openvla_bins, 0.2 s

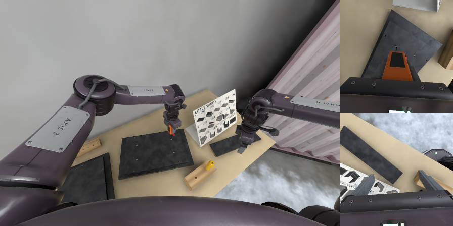R 382 155 608, 16 69 70, -44 69 -57, 110. L 9 97 711, -3 65 76, 58 63 -52, 42. Base. Head 0 50. Camera 1569, 0 -64 -77

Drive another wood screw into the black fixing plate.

128 128 128 128 128 128 255 128 128 128 128 128 128 74 128 128 128 128 128
